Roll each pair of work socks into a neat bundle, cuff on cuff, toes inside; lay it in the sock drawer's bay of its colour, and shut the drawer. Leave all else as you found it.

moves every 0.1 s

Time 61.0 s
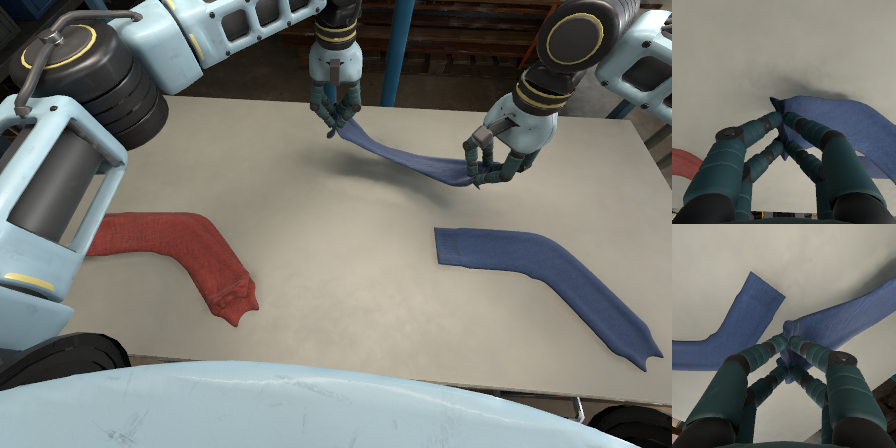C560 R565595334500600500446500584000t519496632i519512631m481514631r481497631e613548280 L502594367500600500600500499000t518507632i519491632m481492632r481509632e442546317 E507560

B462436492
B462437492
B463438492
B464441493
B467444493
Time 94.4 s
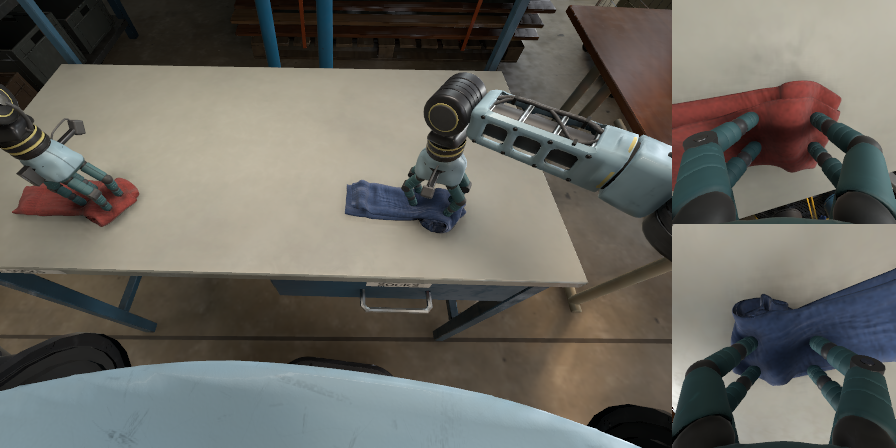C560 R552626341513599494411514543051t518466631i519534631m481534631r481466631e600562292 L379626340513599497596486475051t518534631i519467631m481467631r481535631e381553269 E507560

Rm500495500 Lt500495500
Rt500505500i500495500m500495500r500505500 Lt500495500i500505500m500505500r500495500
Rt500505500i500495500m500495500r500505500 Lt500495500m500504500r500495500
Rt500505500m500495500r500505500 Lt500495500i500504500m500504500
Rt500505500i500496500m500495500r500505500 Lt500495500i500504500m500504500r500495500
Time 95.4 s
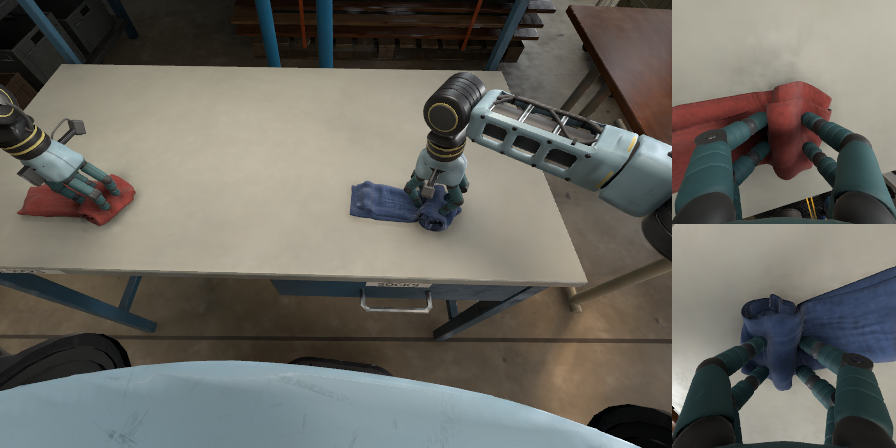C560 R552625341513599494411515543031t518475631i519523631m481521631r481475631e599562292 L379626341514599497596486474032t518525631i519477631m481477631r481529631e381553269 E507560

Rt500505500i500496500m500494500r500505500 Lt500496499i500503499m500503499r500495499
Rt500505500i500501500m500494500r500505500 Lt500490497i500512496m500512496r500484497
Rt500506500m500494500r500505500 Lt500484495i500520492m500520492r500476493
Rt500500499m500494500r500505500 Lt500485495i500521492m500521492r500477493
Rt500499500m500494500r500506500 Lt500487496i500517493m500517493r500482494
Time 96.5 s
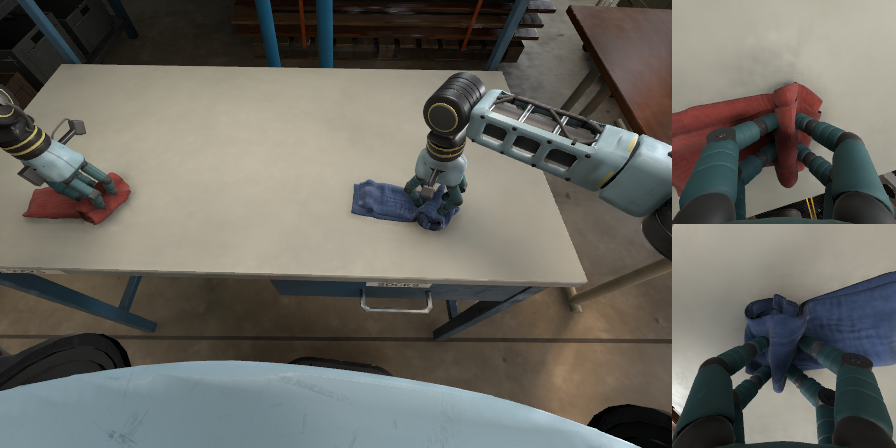C560 R552625341513599494411515543029t518477631i519523631m481507632r481479631e599562292 L379626341514599497596486474009t518515629i519489628m481488628r481516629e381553269 E507560

Rm500493499r500502499 Lm500516493r500483493
Rt500501500i500499500m500496498r500503499 Li500515494
Rt500507498i500491497m500489494r500512496
Rt500512496i500482494m500481489r500520493
Rt500515495i500478492m500477486r500525490 Li500515493
R499501500501500501500 L499502499500500501500t500488496m500517493
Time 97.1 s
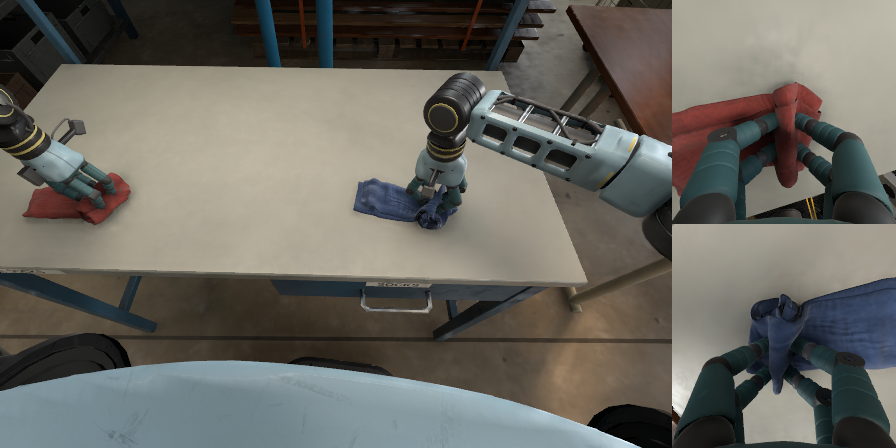C560 R552626341513599494411515543011t518484629i519512628m481504631r481482631e599562292 L379626341514599497596486474009t519515629i519490629m481488629r481516629e380553269 E507560

R499497499502500505500t500510497m500478487r500524490 L498497499501499505500
R498491499504499509500t500510497m500477487 L498491498503499510500r500482493
R497484497507499514500r500524490 L497485497504498515500
R497479496508498517500 L497479496505497518500t500488495i500516493m500517492
R498478495509498520500t500510497i500487495m500476486r500524490 L498477495505497520500
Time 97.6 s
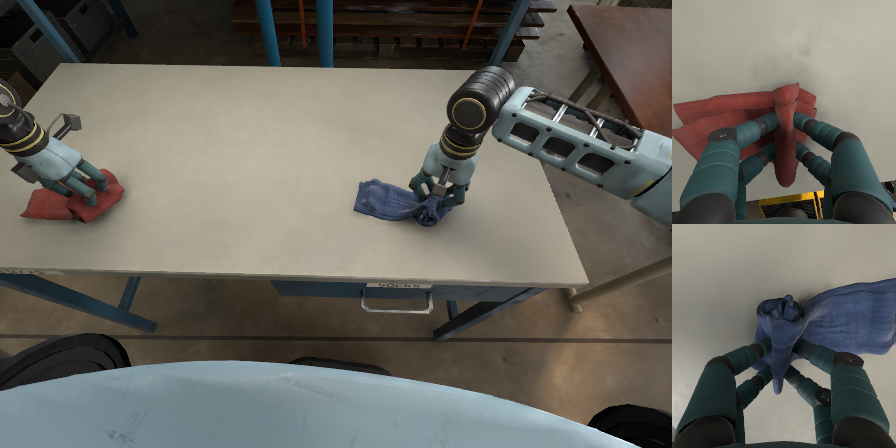C560 R551620340497600501409497542010t518486629i519512628m481504631r481483631e606562286 L378621339497600501597503477008t519514629i519489629m481488629r481515629e380551264 E507560

R499480495509497520500 L499479495505497521500t500488495
R501486496509497519500i500486494r500524490 L500485495505497521500i500517492
R501492495508497518500i500485493m500474485 L501491495505496520500
R502496495508497518500 L502496495504496519500m500519491r500483493
R502498494507497518500t500510496r500524489 L502498494504496519500
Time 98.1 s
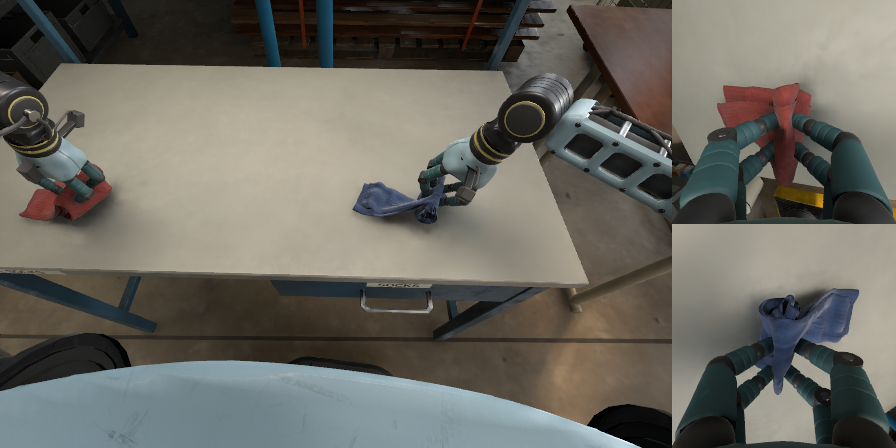C560 R550615339470595512412468536009t518487629i519513629m481505632r481483631e617563275 L377616338467594506593533483008t518513629i519488629m481488630r481514629e379549261 E507560

R503498493507497518500 L503498494503496519500
R504500492507497518500 L504500493503497519500r500483493
R509508490508497519500 L510507492503497519500
R515517487507498519500 L516516491503497519500
R520524486507498518500 L522523490503497518500t500489496i500518491
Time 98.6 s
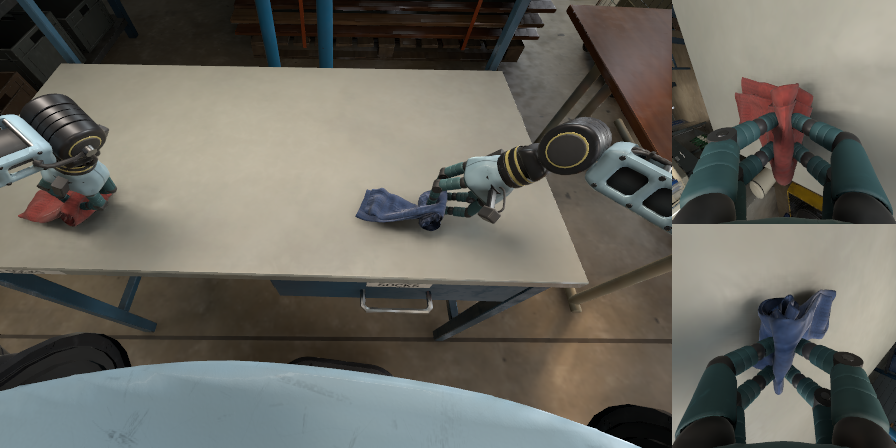C560 R553618335445581520423442528009t518487629i519513629m481505632r481484631e624565262 L380619335442581508581558489008t518512629i519488630m481487630r481514629e379551264 E507560

R522524486506498516500t500509497i500485493m500474485r500523490 L523524491503498516500m500519491r500484493
R517517491504499509500t500501499i500494497m500487492r500513495 L517517493t500497499i500508496m500510495r500493497
R510508494501500502500t500487502i500511502m500512499r500494500 L510508496501499503500t500513502i500489501m500491500r500510501
R503501497499500497500t500477502i500523502m500530498r500480500e501494502 L503501498499500497500t500524502i500476501m500477501r500522502
R501498498498500494500t500476502i500525502m500532498r500477500e499495507 L501498499499500493500t500525502i500474501m500475501r500524502
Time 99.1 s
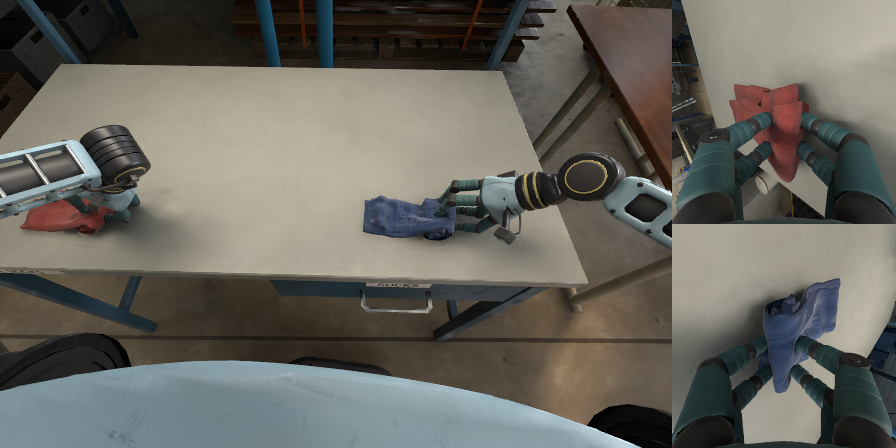C560 R558623333438576522428435525036t518473631i519525631m481520632r481477631e627565254 L385624333435575508575566491033t518525631i519476631m481476631r481525631e381555269 E507560

R500493499496500491500t500484501i500520501m500529498r500478500 L501493499499500490500t500518500i500477500m500477500r500520501
R501490499495500488500t500491500i500509500m500513499r500482500 L502490499498500487500t500515500i500490500m500490500r500511500
R501485499494500485500t500494500m500503500r500484500 L502485499497500485500t500513500i500497500m500497500r500509500
R501481499494500484500t500499500r500488500 L501481500497500483500t500509500i500501500m500501500r500503500
R501480499494500482500t500501500i500498500r500498500 L500480499497500482500t500499500r500499500
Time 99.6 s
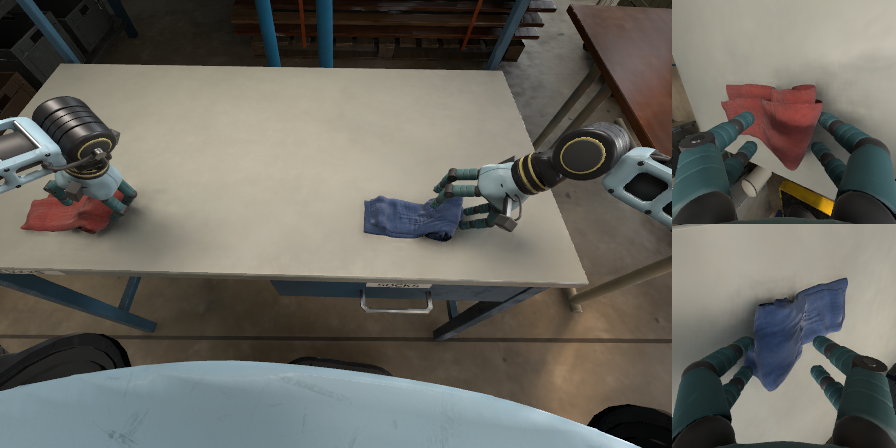C560 R559618332454587516418451529061t518461631i519538631m481538631r481455631e626562259 L386618333451587506587549489066t518544631i519461631m481461631r481540631e379552264 E507560

R500482499494500482500t500505500i500493500m500493500r500511500 L499482499498500481500t500495500m500501500
R497488501494499482500t500509499i500487499m500488499r500519499 L496487499498500481500t500494500
R493493503493498482500t500501500i500499500m500499500r500501501 L492492501498500480500
R489496504493498481500t500498500i500505500m500504500r500499500 L488496502497500480500
R486497506494497481500 L484498502497500480500
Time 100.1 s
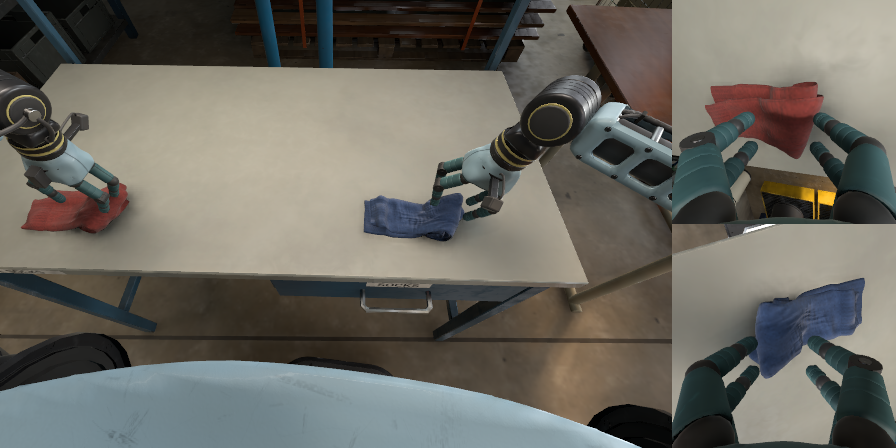C560 R557614333479598506407478530054t518464631i519534631m481535631r481463631e620561271 L384615333478598502597522488060t518538631i519462631m481462631r481538631e378548259 E507560

R483498506494497481500i500505500r500499500 L482498503498500481500
R481498507495496481500t500499500 L479498503498500481500
R479499507494496481500 L478498503498500481500
R480499507495495481500 L478498503498500481500
R485499505497497487500 L485498502499500487500
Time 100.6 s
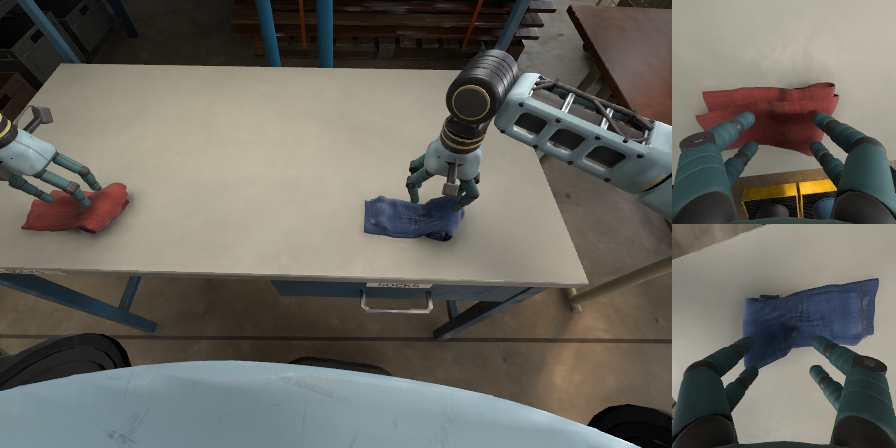C560 R549614336507600498404507525058t518463631i519537631m481537631r481463631e606560287 L375614335507600499599493488060t518538631i519462631m481462631r481538631e378548259 E507560

R493499502499498493500 L492499501499500493500
hold
hold
hold
hold
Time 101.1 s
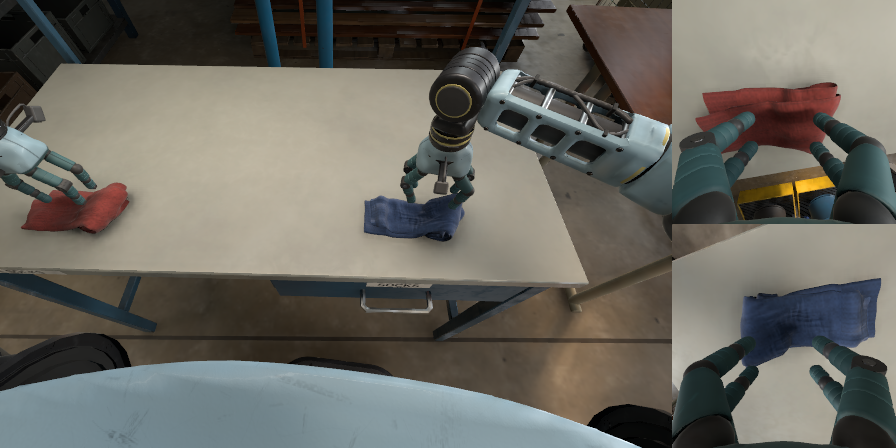C560 R548614336510599497404511524058t518463631i519537631m481537631r481463631e603560290 L374614335511599498599489488060t518538631i519462631m481462631r481538631e379549260 E507560

hold
R500511492499498498500e500500500 L506510495500501498500
R500522487499497497500 L511521491500501497500
R500533487499497497500 L511531491500501497500
R500534492 L506533494
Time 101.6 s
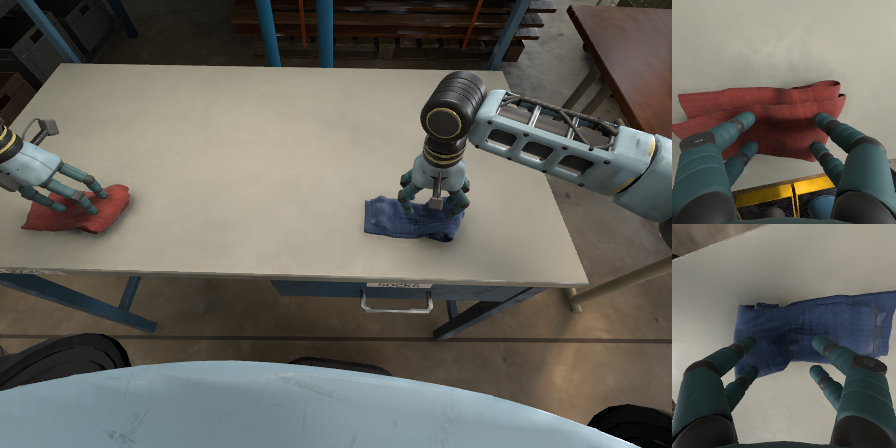C560 R548621333514599497403514522058t518463631i519537631m481537631r481463631e603561290 L377621333514599498598486487060t518538631i519462631m481462631r481538631e379549260 E507560

R500525497 L503524497
hold
L501504499
Rt500505500i500495500m500495500r500505500 L500504499t500495500i500505500m500505500r500495500
hold
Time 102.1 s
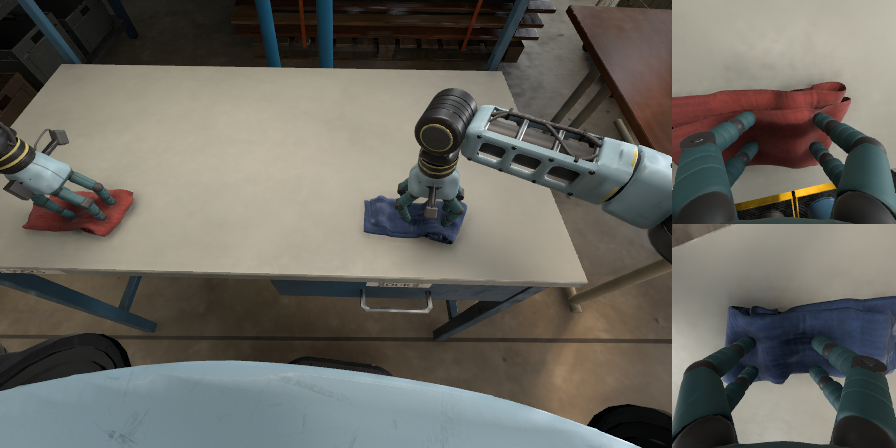C560 R548625334514599497403514521055t518464631i519536631m481536631r481463631e601563290 L377625334514599499598486487057t518537631i519463631m481464631r481537631e379550261 E507560

Rt500505500 Li500505500m500505500
Rt500505500i500495500m500495500r500505500 Lt500495500i500505500m500505500r500495500
R500502499t500505500i500495500m500495500r500505500 Li500505500m500505500
Rt500505500i500495500m500495500r500505500 Lt500495500i500505500m500505500r500495500
Rt500505500i500495500m500495500r500505500 Li500505500m500505500r500500501
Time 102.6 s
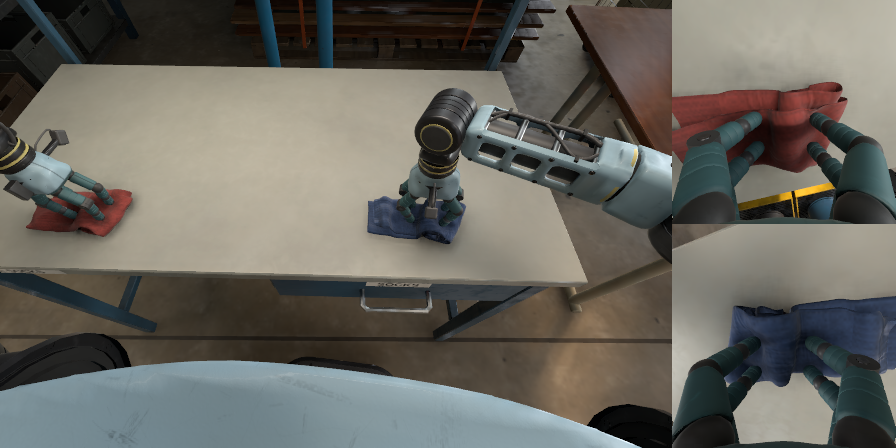C560 R548625333514599497403515521044t518469631i519529631m481530631r481466631e601563290 L377625334515599499598485487048t518534631i519470631m481470631r481534631e378550261 E507560

Rt500505500i500495500m500495500r500505500 Lt500495500i500505500m500505500
Rt500505500i500495500m500495500r500505500 Li500505500m500505500
Rt501500500i500495500m500495500r500499500 Lt500500501i500505500m500505500
Rt500499500i500495500m500495500r500499500 Li500505500m500505500
Ri500495500m500495500 Li500505500m500505500
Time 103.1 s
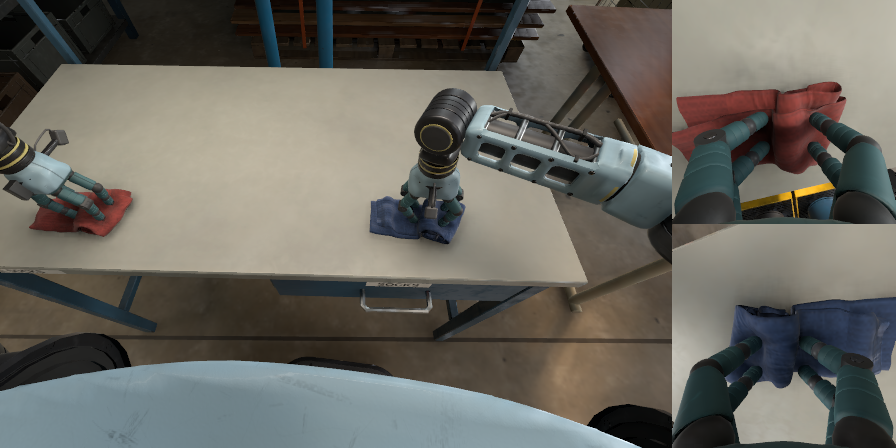C560 R548625333514599497403515521037t519469631i519523631m481523631r481467631e601563290 L377625334515599499598485487042t518534631i519476631m481477631r481535631e378550261 E507560

Ri500495500m500495500 Li500504500m500505500
Ri500495500m500495500 Li500504500m500504500
Ri500495500m500495500 Li500504500m500504500
Ri500495500m500495500 Li500504500m500504500
Ri500495500m500495500 Li500504500m500504500
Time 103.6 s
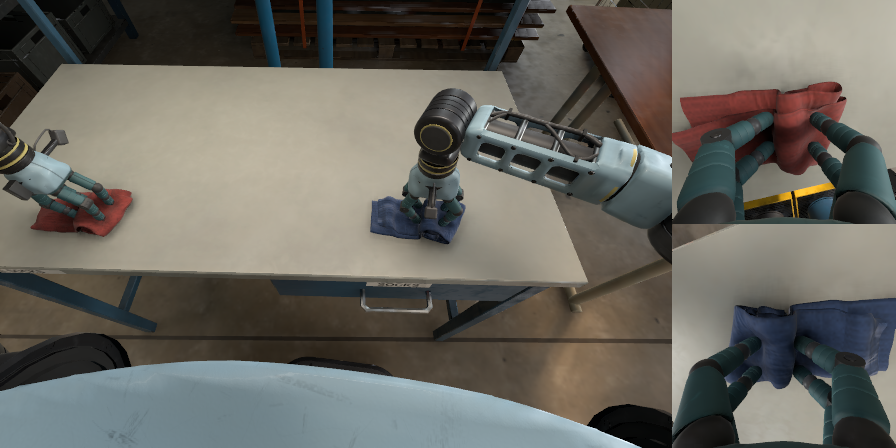C560 R548625333514599497403515521031t518469631i519517631m481517631r481467631e601563290 L377625334515599499598485487036t518534631i519482631m481482631r481535631e378550261 E507560

Ri500495500m500495500 Li500504500m500504500
Ri500495500m500495500 Li500504500m500505500
Ri500495500m500495500 Li500504500
Ri500495500m500495500 Li500504500m500505500
Ri500495500m500495500 Li500505500m500505500
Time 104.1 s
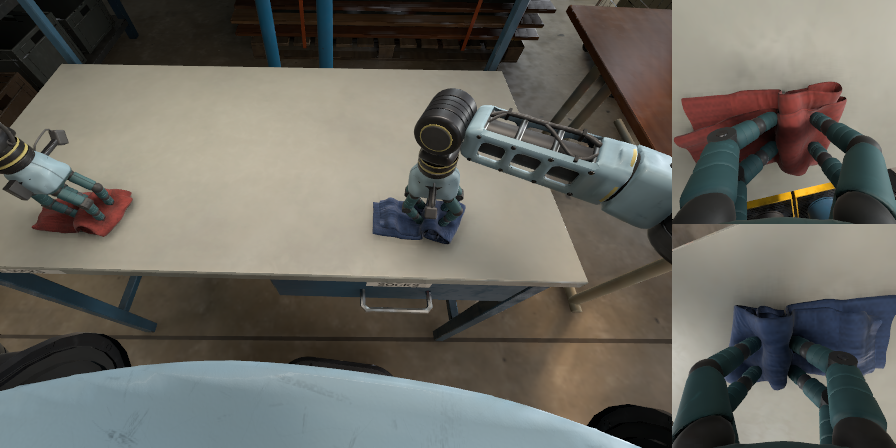C560 R548625333514599497403515521026t518469631i519512631m481510631r481467631e601563290 L377625334515599499598485487031t518534631i519487631m481487631r481535631e379550261 E507560

Ri500494500m500495500 Li500502500m500505500
Ri500494500m500495500 Li500499500m500505500
Ri500494499m500495500 Lm500505500
Ri500493499m500494500 Lm500505500
Ri500493499m500494499 Lm500506500
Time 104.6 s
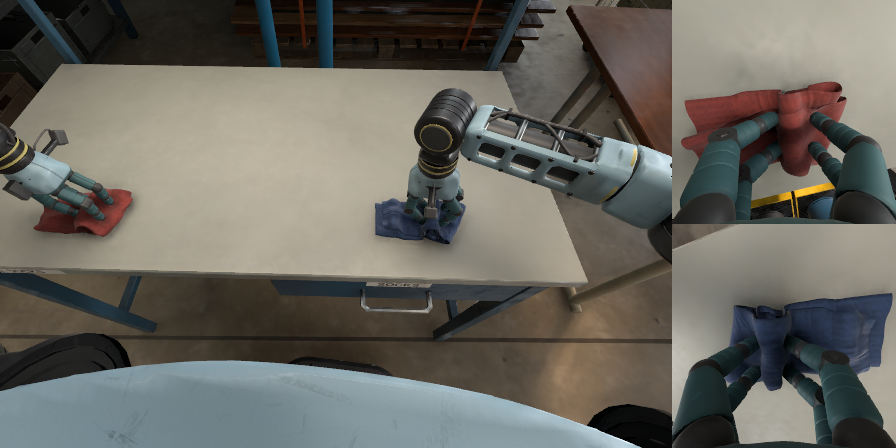C560 R548625333514599497403515521021t518469631i519506632m481504632r481466631e601563290 L377625334515599499598485487032t518534631i519486631m481493632r481536631e379550261 E507560

Ri500496499m500497499 Lm500506500
Rt500507499i500491495m500492495r500510499 Lm500506499
Rt500513497i500484490m500484490r500519496 Lt500494499i500508497m500508495r500491499
Rt500517496i500479487m500480487r500525494 Lt500488498i500516493m500516491r500481497
Rt500516496i500481488r500523494 Lt500483496i500523489m500521486r500474494
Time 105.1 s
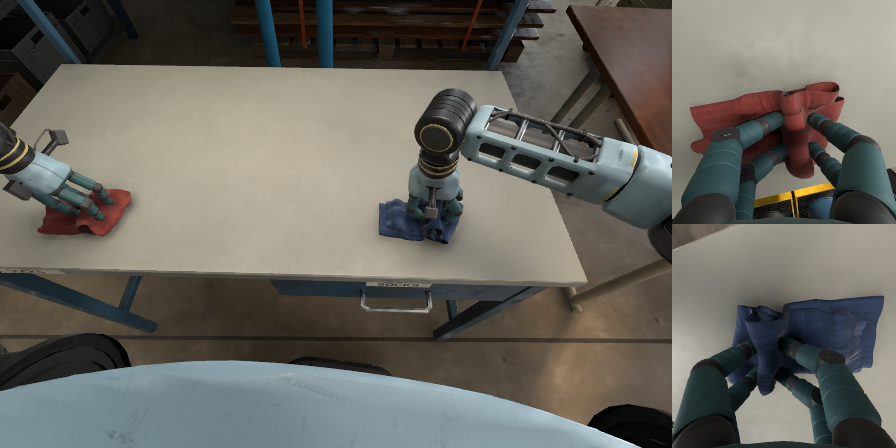C560 R548625333514599497403515521010t518473630i519499629m481496627r481472630e601563290 L377625334515599499598485487019t518530630i519494628m481501629r481532631e378550261 E507560

R499501500m500485491 L500502499500500502500t500484497m500519488r500475494
R498496499501500505500m500485491 L499497499500500506500t500487497i500514493m500518489r500476494
R498490499503500510500 L498491499501500510500t500488498i500511495m500518490
R498483497504499516500i500482489m500484490r500521494 L497484498502499516500i500511495m500519490r500477494
R498478496505499519500t500514497 L497479497503499519500t500488497i500512494m500519489r500477493
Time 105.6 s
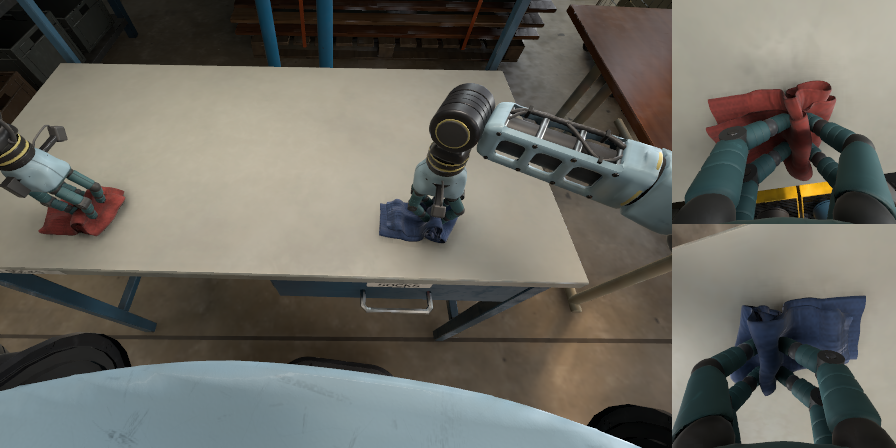C560 R547622332503600499402503521009t518474630i519499629m481497628r481473630e606563287 L376622333503600499599497487008t518524630i519500627m481502630r481528630e378549259 E507560

R499476495505499521500 L498476497503499522500t500488497i500513493r500477493
R499479495505500521500m500483489 L499478497503499522500t500488497i500514493m500520487r500477493
R501485496504499521500t500514496i500480488 L501484498503499521500
R502491496504499520500m500482489r500520494 L502491497503499520500t500488497r500477493
R503496495504499519500 L503495497503499519500t500487497i500515492
